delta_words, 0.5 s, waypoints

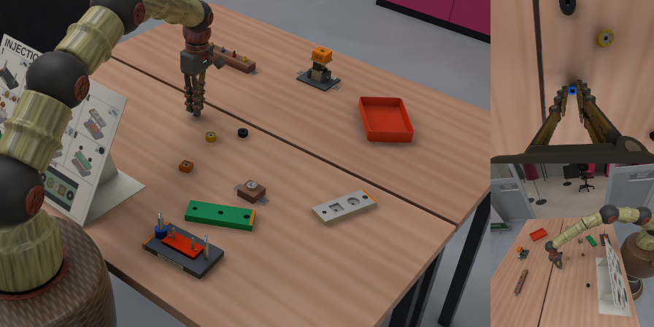R -83 1062 1662, 1 100 -1, -55 -1 -83, 18. Base. Camera 1100, 3 61 80, 100 -5 0

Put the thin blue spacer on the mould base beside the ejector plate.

R right 5 up 49 near 58 close 17 B500500500
